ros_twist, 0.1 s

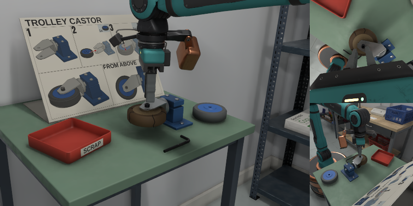R 546 308 957, 0 0 -100, 99 -14 0, 24. Camera -197 516 1216, 90 -27 -34, -27 -96 4

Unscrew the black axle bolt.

twist: {linear: {x: 0.008, y: 0.002, z: -0.037}, angular: {x: 0.00, y: 0.01, z: -1.04}}
gripper: {position: 0.024}
